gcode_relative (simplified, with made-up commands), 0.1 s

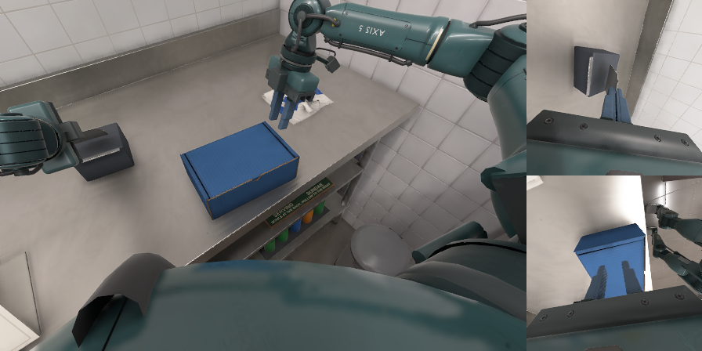R 498 -249 151, -3 26 -97, -99 -13 0, 28. L 607 177 168, 81 5 -59, 59 4 81, 0. Base. Head -24 51. Camera 99 -31 509, 57 -26 -78, -41 -91 0

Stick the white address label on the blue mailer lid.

T2 G91 G1 X-4.4 Y-11.2 Z2.4 A0.0 B0.0 C0.0 S2.9
